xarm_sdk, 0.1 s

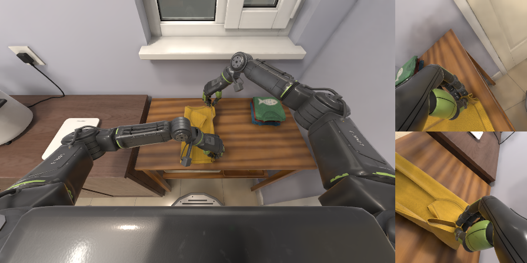R 562 -72 110, 0 -8 -100, 3 100 -8, 0, tips 16 44 121, 20 59 124, 4 58 124, -12 56 122, -27 58 110. L 320 -68 42, 0 -9 -100, 2 100 -9, 0, tips 16 -42 122, 21 -57 125, 4 -57 124, -12 -53 122, -28 -55 110. Base. Head 0 57. Camera 93 0 596, 54 0 -84, 0 -100 0
right.set_servo_cartesian([561.7, -71.9, 110.2, -175.5, 0.4, 178.0])
right.set_gripper_position(0)
right.move_thumb(16.0, 43.6, 121.2)
right.move_index(20.4, 58.9, 123.9)
right.move_middle(4.3, 57.7, 124.2)
right.move_ring(-12.2, 56.5, 121.8)
right.move_little(-27.3, 57.6, 109.6)
left.set_servo_cartesian([320.2, -68.4, 42.1, -174.6, 0.3, 178.9])
left.set_gripper_position(0)
left.move_thumb(15.9, -42.4, 122.4)
left.move_index(21.3, -56.8, 124.8)
left.move_middle(3.8, -56.5, 124.3)
left.move_ring(-12.3, -52.6, 122.0)
left.move_little(-27.9, -54.8, 109.6)
base.move(0.0, 0.0, 0.0)
head.move(0.0, 57.4)

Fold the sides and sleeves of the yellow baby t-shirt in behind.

right.set_servo_cartesian([561.7, -48.4, 109.1, -173.9, 0.3, 178.0])
right.move_thumb(16.3, 45.9, 120.3)
right.move_index(21.1, 56.2, 123.1)
right.move_middle(4.3, 57.7, 124.1)
right.move_ring(-12.2, 57.1, 121.8)
left.set_servo_cartesian([319.8, -64.0, 42.7, -173.7, 0.3, 178.9])
left.move_thumb(15.8, -48.3, 120.3)
left.move_index(20.9, -50.9, 122.7)
left.move_middle(3.9, -55.2, 123.9)
left.move_ring(-12.3, -52.5, 122.0)
left.move_little(-27.8, -54.7, 109.7)
